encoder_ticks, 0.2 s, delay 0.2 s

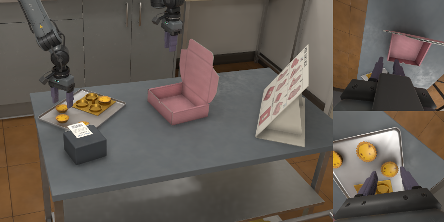R joints -54 35 -17 89 -6 -28 -50, -48 -362 48, 0 0 -100, -100 -2 0, 63. L joints 4 12 -71 105 61 -99 68, 241 5 240, -1 0 -100, 84 -54 0, 30. Torso joints 739. Base. Camera 1052 -1632 1006, -38 77 -51, 88 47 6
1436,2444,1856,3056,1979,1734,1475,63,2097,2187,1237,3239,2744,917,2822,30,739,0,0,2048

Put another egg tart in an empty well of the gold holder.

1443,2441,1853,3040,1979,1742,1473,63,2097,2187,1237,3239,2744,917,2822,30,739,0,0,2048
